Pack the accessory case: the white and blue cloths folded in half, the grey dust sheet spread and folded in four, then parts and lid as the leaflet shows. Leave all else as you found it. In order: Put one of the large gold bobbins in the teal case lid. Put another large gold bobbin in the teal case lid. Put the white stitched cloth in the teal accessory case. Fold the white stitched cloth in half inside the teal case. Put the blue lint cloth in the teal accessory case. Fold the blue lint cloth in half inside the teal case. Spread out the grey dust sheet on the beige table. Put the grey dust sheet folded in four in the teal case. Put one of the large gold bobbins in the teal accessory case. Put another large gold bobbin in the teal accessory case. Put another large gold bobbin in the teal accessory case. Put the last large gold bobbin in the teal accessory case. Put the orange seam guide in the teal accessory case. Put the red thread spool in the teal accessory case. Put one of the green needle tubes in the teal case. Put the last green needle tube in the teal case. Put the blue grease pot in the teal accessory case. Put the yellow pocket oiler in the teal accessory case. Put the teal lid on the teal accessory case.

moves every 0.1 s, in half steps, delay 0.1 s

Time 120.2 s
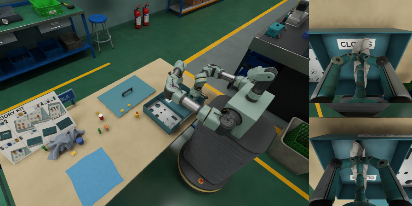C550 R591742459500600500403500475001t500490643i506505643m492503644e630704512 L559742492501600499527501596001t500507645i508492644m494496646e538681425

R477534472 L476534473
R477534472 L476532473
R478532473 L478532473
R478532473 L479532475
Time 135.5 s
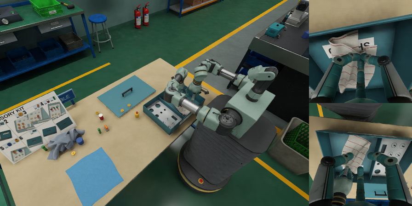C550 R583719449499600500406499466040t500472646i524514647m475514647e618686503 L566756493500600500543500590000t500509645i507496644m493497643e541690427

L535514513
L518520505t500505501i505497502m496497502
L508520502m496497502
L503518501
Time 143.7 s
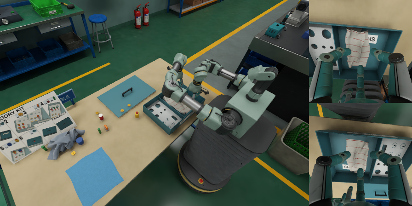C550 R583720449499600500406499466061t500460647i533519647m467519647e619686503 L555722486500600500519500598054t500535647i530483646m470483647e535668418

R510556520504504502500 L500554512498508497500
R511564524502504503500 L500562514498508497500
R512568526502504503500 L500564514498510497500
R511566524502504503500 L500562512
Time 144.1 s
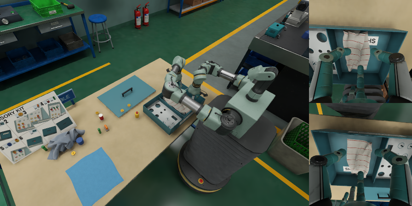C550 R584728452499600502405499468079t500452646i541524647m459524647e621692506 L554731488502600499523501597055t500536647i531483646m469482647e536673420

R510564520502504503500 L501556509499506498500
R506556513 L502548506499504498500
R505548508 L502542503
R502542503 L501538502
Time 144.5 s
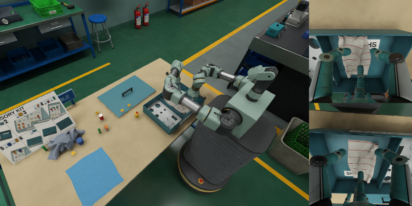C550 R585740456497600503405498470079t500452646i541524647m459524647e626701508 L554741490503600497526502596055t500536647i531483646m469482647e537679422

R503540501 L502536499
R502538499 L502534499
R502538499 L502534499
R502536499 L502534499
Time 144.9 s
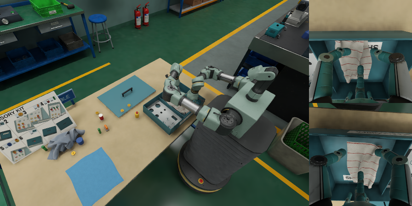C550 R585747456497600503405498470079t500452646i541524647m459524647e627706509 L554747490503600497527502596055t500536647i531483646m469482647e537684423

R502534499 L502532499
R502528499 L502526499
R503522501 L502520499
R503514501 L502512499
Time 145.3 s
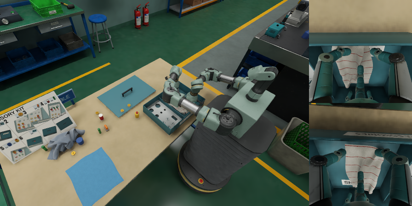C550 R585753456497600503405498470079t500452646i541524647m459524647e629710508 L554753490503600497527502596055t500536647i531483646m469482647e537687423

hold
hold
hold
R501500497 L502500496
R501504497 L502504496
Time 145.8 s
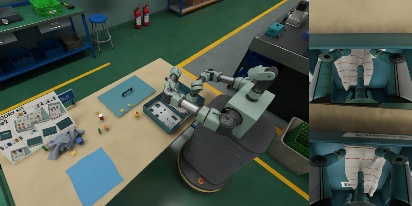C550 R585755457497600503405498470079t500452646i541524647m459524647e629712508 L554755490503600497527502596055t500536647i531483646m469482647e537688423

R501512497501500502500 L501512494
R501518497 L500518493
R500522496503500501500 L501522490
R500522496503500501500 L501522490
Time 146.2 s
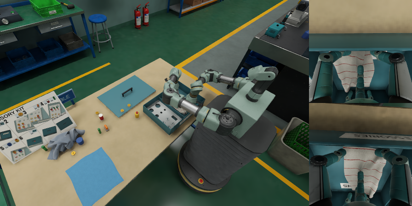C550 R585758456496600503405497470079t500452646i541524647m459524647e630713508 L554758489503600497527502596055t500536647i531483646m469482647e537690423

R500518496 L500518493
R501514497501500502500 L501514494
R502510499 L503510498
R502508499 L503508498
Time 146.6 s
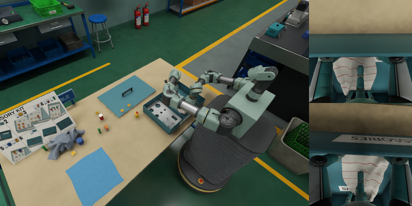C550 R585761456496600504405498470079t500452646i541524647m459524647e630715507 L554761488503600497527502596055t500536647i530483646m469482647e537692422

hold
R503506501 L502504499
L502504499i500499501
Ri501500500
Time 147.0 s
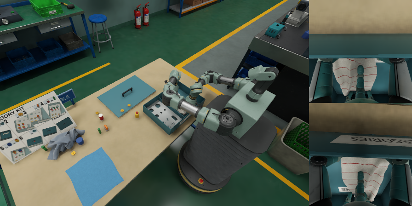C550 R585761456495600504405497470079t500452646i541524646m459524647e630716507 L554762488503600497527502596055t500536647i530483646m469482647e537693422

hold
Ri501500501 Li501500501
hold
Rt500499501i501500501
Rt500505501i496497501m504497500 Lt500495500i497502501m505503500
R503504498t500505500 L502504499
Rt500505500m504497500 Lt500495500i497502501
R505506497t500505500i496497500m505497500 L500504500t500495500i496502501m505503500
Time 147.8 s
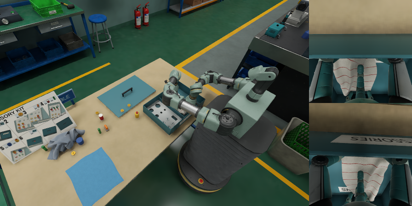C550 R585761456496600504405497470074t500455647i540523647m462522647e630716507 L554762488503600497527502596048t500532647i528483646m472484647e537693422

Rt500505500i496497500m505497500 Lt500495500i496502501m505503500
R506506498t500505500i496497500m505497500 Lt500495500i496503500m505503500
R506504498t500505500i496497500m505497500 L503504501t500495500i496503500m505503500
Rt500505500i496497500m505497499 L501504502t500495500i497503500m505503499
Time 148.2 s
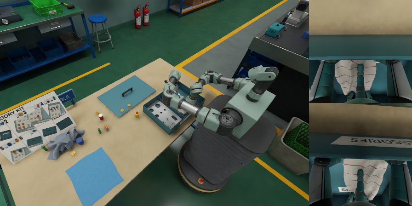C550 R585761455496600504405497470064t500461647i536522646m467519647e630716507 L554762489503600497527502596037t500526647i524486646m477487647e537692422

R506504498t500505500m505497499 Lt500495500i497502501m505503500
R505504497t500505500i496497500m505497500 L500504500t500495500i497502501m505503500
R505504497t500505500 L500504500t500495500i497502501m505503500
R505504497t500504500i497497500m504498500 Lt500495500i497502501m505503500
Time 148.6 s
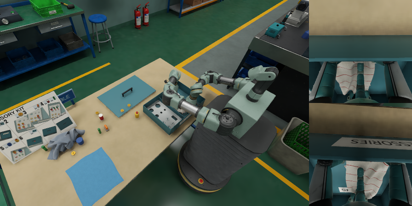C550 R586761455496600504405497470053t500467646i533520646m473516646e630716507 L553762489503600497527502596026t500519647i519488646m481489647e537693422

R505504497t500504500i497497500m505498500 L500504500t500495500i496502500m505503499
R506504498t500504501i497497501m504498500 L500504500t500495500i496503500m506503499
R506504498t500504501i497497501m504497500 Lt500495500i496503500
R508504497t500504501i497497501m504497500 L498504501t500495500m501500500
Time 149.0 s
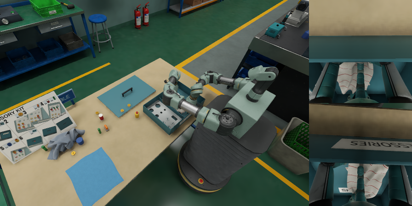C550 R586762455496600504405497470043t500473646i530518646m477513647e630716506 L553762489503600497527502596016t500513647i515491646m485492647e537693423

Rt500505500i496497500m504497500 Lt500494499i496502500
R508506497t500505500i496496500m505498500 Lt500494499i496503500
Rt500505500i496496500m505498500 L500506500t500494499i496503500
R506506498t500504500m505498500 Lt500494500i500501500
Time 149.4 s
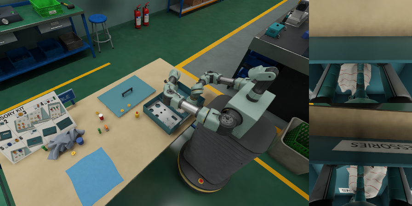C550 R586762454495600504405497470032t500480646i527517646m482510647e630717506 L553761489503600497527502596011t500508647i512492647m485491647e537692423

R506504498t500504501i497497501m505497500 Lt500497499i499502499m502501499
R506504498t500503501i497497501m505497500 Lt500488493i485510491m516510491
R505504497t500504501m505497500 Lt500478485i472518480m529517480
R505506497t500504500i496496500m505497500 Lt500471478i465523469m536521470
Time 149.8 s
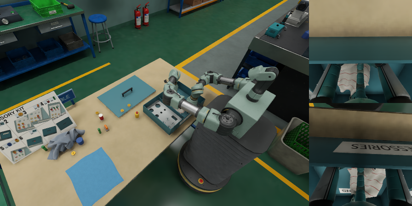C550 R587761454495600504405497470020t500487646i523515647m488507647e630717506 L553761490503600498527502596009t500506647i511491647m486491647e537692423

Rt500505500m505497500 Lm532519472
R506506498t500505500i497496500m505497499 Lt500473480i468523471m532519473
R506504498t500505500i497497500m505497499
Rt500505500i497497501m505497500
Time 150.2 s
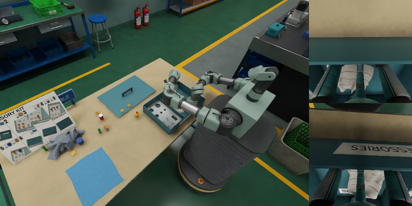C550 R587762454495600504405497470009t500492647i518512646m493505647e630717506 L553762490503600498527501596004t500504646i508490646m490493645e537693423

R505506497t500505500i497497501m505496500
Rt500506499i496497500m501498499
Ri495497499
Ri494497499
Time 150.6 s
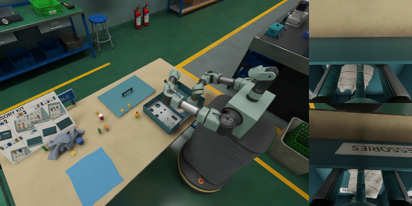C550 R588761454495600505405497470004t500495648i515508647m494505649e630717506 L553762490503600498527501596004t500504646i508490646m490493645e537693423

hold
Ri496498500
Ri496498500
Ri495497500
Ri495497500
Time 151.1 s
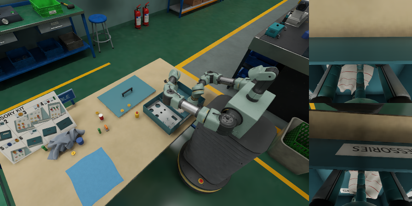C550 R588761454496600505405497470000t500496648i509506647m493507648e630717506 L553762490503600498527501596004t500504646i508490646m490493645e537693423

Ri494496499
Ri493496499
Ri493496499
R503508501i492496498
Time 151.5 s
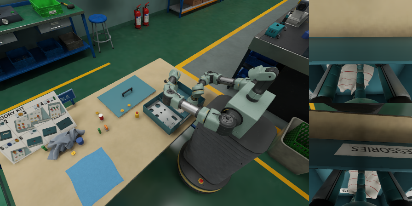C550 R588761453495600504405497470000t500496648i508504648m493507648e630717506 L553762490503600498527501596004t500504646i508490646m490493645e537693423

Rt500511494i488494493m511491493
Rt500522486i475486480m524484481
Rt500531477i465480466m534478468
Rt500505496i491495495m507494496
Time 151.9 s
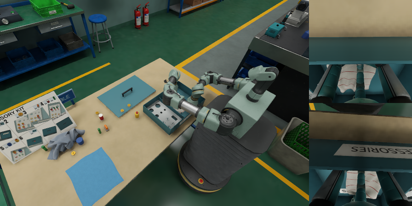C550 R588761453496600504405497470000t500496648i506504648m495506647e630717506 L553762490503600498527501596004t500504646i508490646m490493645e537693423

Rt500508494i487493492m510491493 L501504497
R503504501t500513491i481489487m516488488 L502502496
R503496501t500525482i468482472m529481473 L502494496
R501488502t500530478i464480465m534478466 L504488495
R499478503t500529478 L506478494
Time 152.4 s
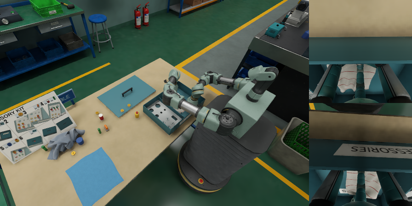C550 R588761453496600504405497470000t500495647i507503647m496505646e630717506 L553761490503600498527501596004t500504646i508490646m490493645e537692423

R499470503m532479467 L507470493
R500466500 L507466493e498492497
R500466500e495486503 L506466494e499490498
R498466501 L506466494
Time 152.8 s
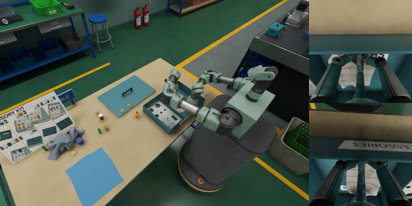C550 R587758454496600504405497470000t500496647i507502647m497505646e629714507 L553758489503600497527502596004t500505646i508490646m490493645e536690422

R499468503 L506468494
R499468503t500524483i468483473m527482475 L507466496
R499468503t500518488i475488481m521486483 L507468496
R498470501t500511493i483492489m513490490 L507468496
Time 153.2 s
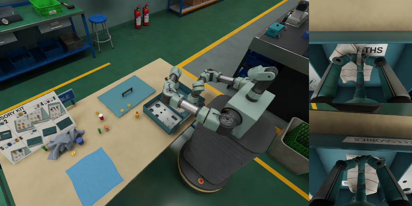C550 R587753454496600504405497470000t500495647i507502647m497505646e628711507 L554753488503600497527502596004t500505646i508490646m490493645e536688421

R498472501t500505496i491497495m505495496 L506472494
R500478500t500502498i494499497m502498498 L505478497
Ri494500497 L503486498
R502492499 L503492498
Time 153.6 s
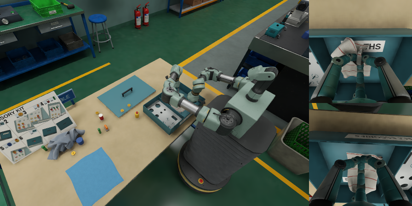C550 R586748455496600504405497470000t500493647i508503647m495505647e627708507 L555748487503600497527502596004t500505646i508490646m490493645e535685421

Ri494499497
hold
hold
hold
hold
Rt500503498
hold
Ri494499497
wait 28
Ri495500498
hold
Rt500498499i499502499m500500499
Rt500479503i516512503m483509503 L502496499
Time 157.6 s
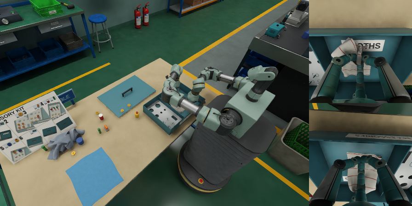C550 R586747455496600504405497470000t500493646i508504647m495505646e627707507 L555748487503600497527502596004t500505646i508490646m490493645e535684421

R506492501t500461502i532521502m465520502 L503490498
R508486502500498500500t500463500i537522499m463521500 L506482494501500502500
R514474503499494498500t500473498m474514498 L508472490
R519466504499492498500t500487498i513507498 L510460486
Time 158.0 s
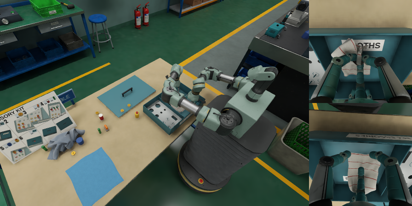C550 R587747455496600504405497470065t500458648i534521649m467521649e627707508 L555747487503600497527502596004t500505646i508490646m490493645e535684421

R522458505499490498500i505502499 L510452486501500502500
R525454505499490498500 L512446485
R526452507498488497500t500501500i500499500 L514446484501500502500
R524452508498488497500t500501500m500499500 L514444484501500502500
